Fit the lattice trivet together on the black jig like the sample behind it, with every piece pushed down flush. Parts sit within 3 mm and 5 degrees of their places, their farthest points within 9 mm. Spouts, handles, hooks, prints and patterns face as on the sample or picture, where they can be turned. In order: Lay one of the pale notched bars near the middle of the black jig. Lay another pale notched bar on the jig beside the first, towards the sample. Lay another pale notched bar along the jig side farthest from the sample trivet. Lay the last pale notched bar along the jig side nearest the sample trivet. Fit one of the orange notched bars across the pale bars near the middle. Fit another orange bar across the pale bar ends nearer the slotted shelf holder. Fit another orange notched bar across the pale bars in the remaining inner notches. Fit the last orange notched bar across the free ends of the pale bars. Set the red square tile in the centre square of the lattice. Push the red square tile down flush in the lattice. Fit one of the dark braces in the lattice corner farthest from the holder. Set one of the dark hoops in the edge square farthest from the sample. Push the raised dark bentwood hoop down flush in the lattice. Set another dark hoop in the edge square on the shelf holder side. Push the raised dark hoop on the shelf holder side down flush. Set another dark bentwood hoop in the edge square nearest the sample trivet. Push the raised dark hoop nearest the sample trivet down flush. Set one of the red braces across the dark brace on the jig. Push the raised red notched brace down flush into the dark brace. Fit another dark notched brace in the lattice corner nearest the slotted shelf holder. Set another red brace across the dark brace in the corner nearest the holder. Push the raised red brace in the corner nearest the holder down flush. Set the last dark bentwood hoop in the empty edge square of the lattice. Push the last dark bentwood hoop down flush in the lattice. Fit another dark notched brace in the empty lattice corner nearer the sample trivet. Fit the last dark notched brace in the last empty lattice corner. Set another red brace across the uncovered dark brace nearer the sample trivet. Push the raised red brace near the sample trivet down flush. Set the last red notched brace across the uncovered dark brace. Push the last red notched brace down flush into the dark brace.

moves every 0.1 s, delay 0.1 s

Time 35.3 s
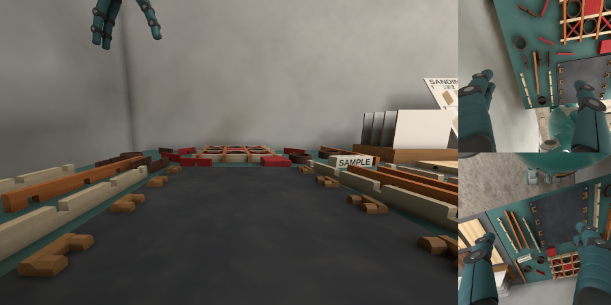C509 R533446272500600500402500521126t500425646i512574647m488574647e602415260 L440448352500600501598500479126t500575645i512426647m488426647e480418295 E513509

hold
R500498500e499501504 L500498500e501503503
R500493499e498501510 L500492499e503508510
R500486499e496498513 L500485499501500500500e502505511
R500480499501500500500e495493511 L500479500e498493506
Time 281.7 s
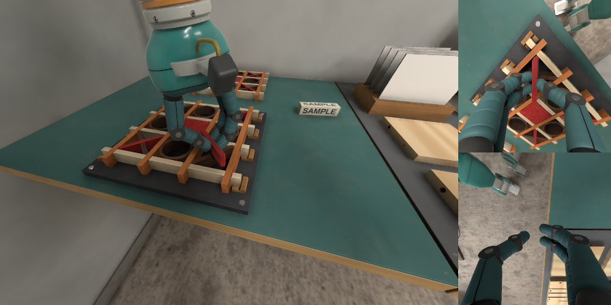C542 R551531253500600501518499598015t500483645i512515647m488516646e607464202 L492539303512599506413514453001t500510644i512491646m488492647e430444333 E542542

L501502501
L501503500
hold
L500501500501500500500
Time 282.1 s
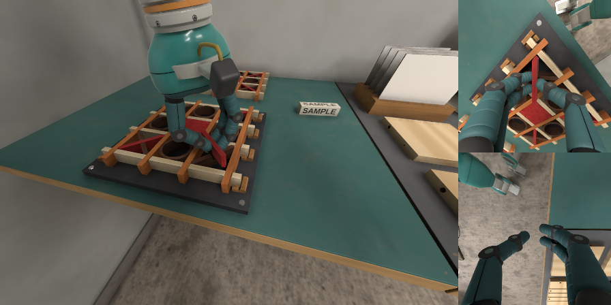C542 R551531253499600501518499598015t500483645i512515647m488516646e607464202 L492540303512599507413514452001t500510644i512491646m488492647e431445334 E542542

L500501500
hold
hold
hold
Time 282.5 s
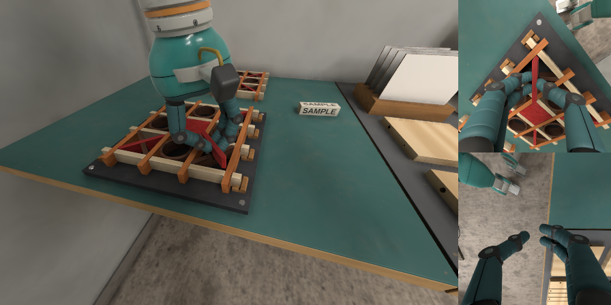C542 R551531253500600501518499598015t500483645i512515647m488516646e607464202 L492540303512599508413515452001t500510644i512491646m488492647e431445334 E542542

hold
L500501500500500499500t500472483m500527484
L500502500
L500504500
L500504500
L500504500
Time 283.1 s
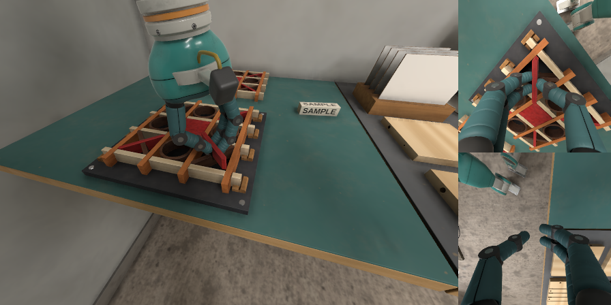C542 R551531253500600501518499598015t500483645i512515647m488516646e607464202 L492542303513599508413515452001t500510644i512491646m488492646e431446334 E542542

L500505500
L499505500
L499505500
hold
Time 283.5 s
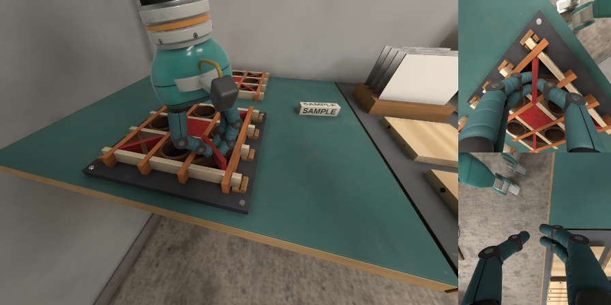C542 R551531253499600501518499598015t500483645i512515647m488516646e607464202 L492543303513599508414516452001t500510644i512491646m488492646e432447334 E542542

hold
L500501500t500478488i500520490m500521489
Lt500492497i500507497m500508497
L500500500t500501500i500499500m500499500
Lt500502500i500498500m500498500
L500497500t500503500i500497500m500497500
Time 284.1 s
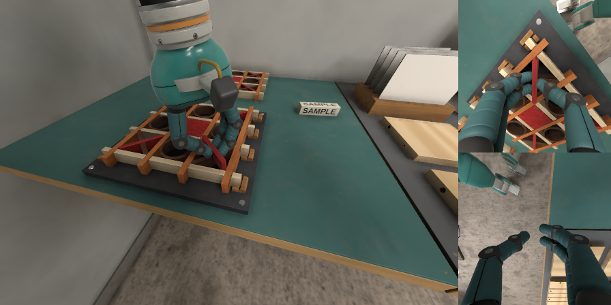C542 R551531253499600501518499598015t500483645i512515647m488516646e607464202 L492543303513599508414515452004t500511644i512489646m488490647e432447334 E542542

L500493500t500503500e499492498
L500489500
L499488500499500501500
L495493499496500508500i500498500m500497500
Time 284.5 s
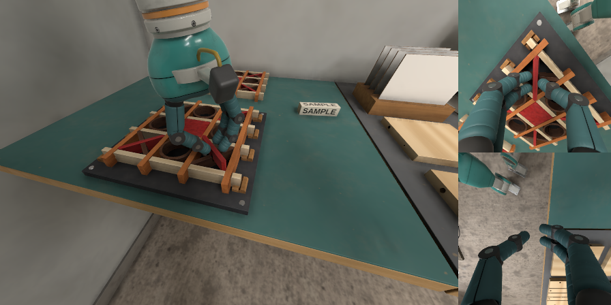C542 R551531253500600501518499598015t500483645i512515647m488516646e607465202 L492539303513599508413515452010t500514644i512487646m488488647e430443333 E542542

L491498497494500513500t500501501
L494501497496500510500
L498501499t500501501
Lt500501500
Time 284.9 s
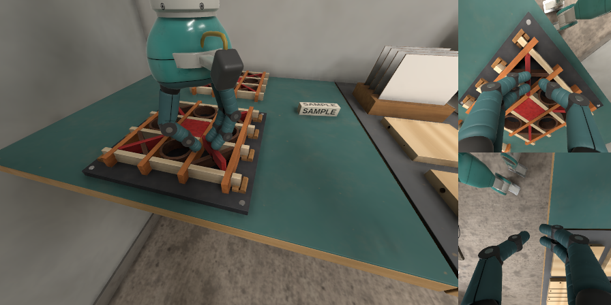C542 R551531253499600501518499598015t500483645i512515647m488516646e607465202 L489538302500600502412501452013t500515645i512485646m488485647e434442333 E542542

Lt500501500
hold
hold
L500501499499500500500
L500502499
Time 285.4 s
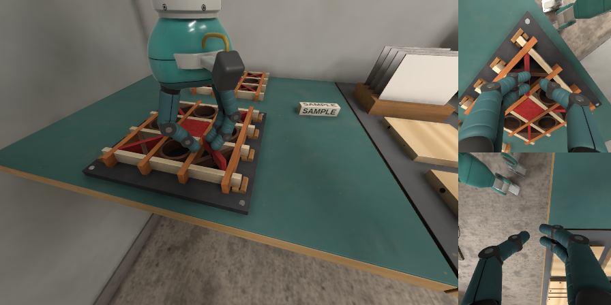C542 R551531253500600501518499598015t500483645i512515647m488516646e607464202 L489538302500600502412501452014t500516645i512485646m488485647e434442333 E542542

L500504499
L500505499
L500505500m500499500
L500506500
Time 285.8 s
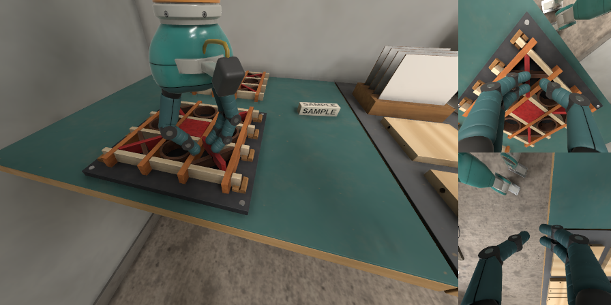C542 R551531253500600501518499598015t500483645i512515647m488516646e607465202 L489540302500600501412501452013t500516645i512486646m488486646e435443334 E542542

L500506500
L500507500i500498501m500497501
L499507500i500497502
L499508500i500496502m500495502
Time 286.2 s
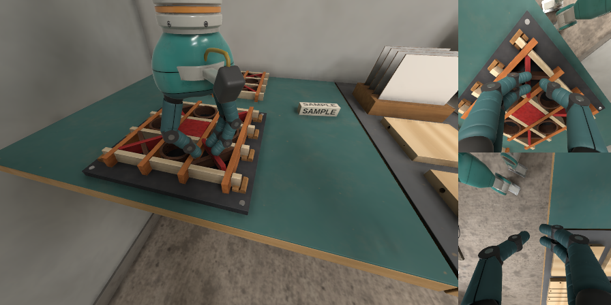C542 R551531253500600501518499598015t500483645i512515647m488516646e607465202 L490541302500600502412501452011t500516645i512488645m488488645e435444334 E542542

L498510499
L499510500i500495502m500494502
L499507500i500496502m500496502
hold
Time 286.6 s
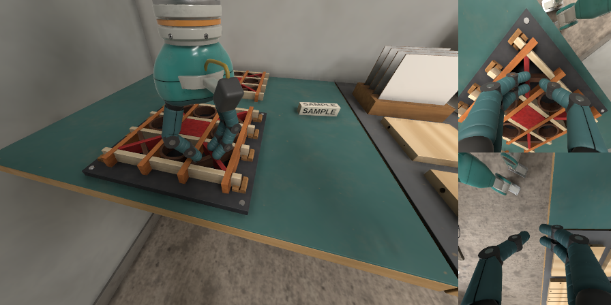C542 R551531253499600501518499598015t500483645i512515647m488516646e607465202 L489543302500600501412501452014t500516645i512485646m488485646e436445334 E542542

hold
hold
hold
L499495500t500511501i500486502m500487501
L499483500t500522500i500474501m500475500
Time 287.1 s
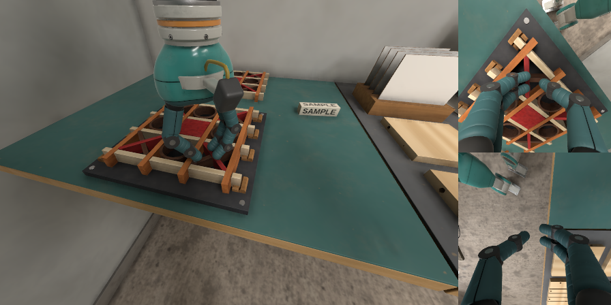C542 R551531253499600501518499598015t500483645i512515647m488516646e607465202 L489543302500600501413501452015t500516645i512484647m488484647e435445334 E542542

L501473500t500526500i500472499m500473499e490481495
L500468500t500520499i500481498m500481499e489478493
L500467500i500492499m500491500
L500468500t500504500m500498500
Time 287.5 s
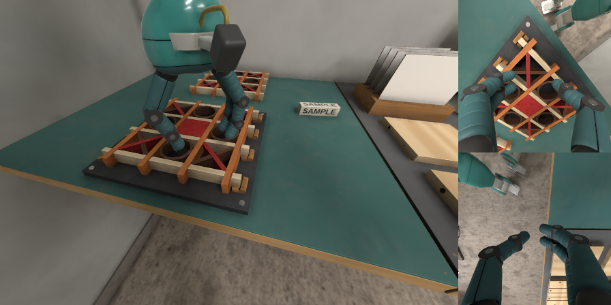C542 R551531253499600501518499598015t500483645i512515647m488516646e607465203 L489531302500600501413501452068t500542645i512457647m488457647e431437332 E542542

L500472500
L500480500
L500489500
hold
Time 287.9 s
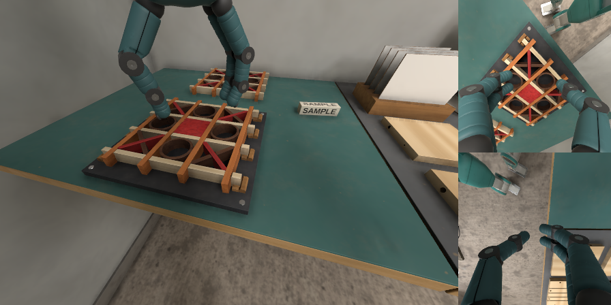C542 R551531253500600501518499598015t500483645i512515647m488516646e607464202 L489520302500600501412501452071t500544645i512457647m488457647e427432329 E542542

hold
hold
hold
hold
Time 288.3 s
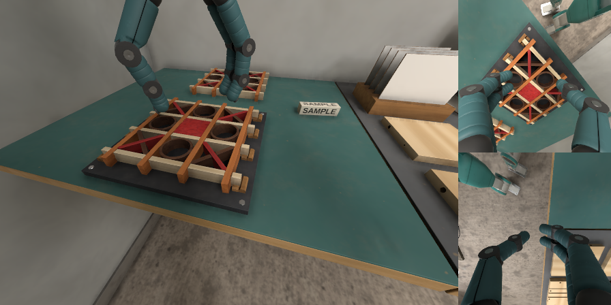C542 R551531253500600501518499598015t500483645i512515647m488516646e607464202 L489520301500600501412501452071t500544645i512457647m488457647e427432329 E542542

hold
hold
hold
hold
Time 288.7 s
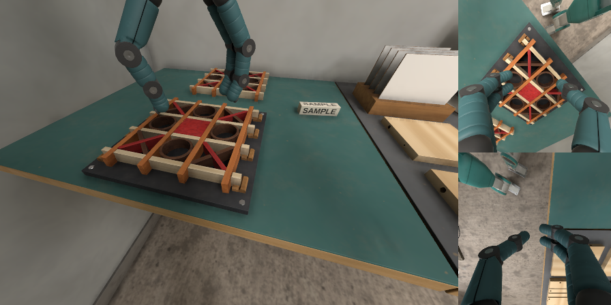C542 R551531253500600501518499598015t500483645i512515647m488516646e607464202 L489520302500600501412501452071t500544645i512457647m488457647e427432329 E542542

done
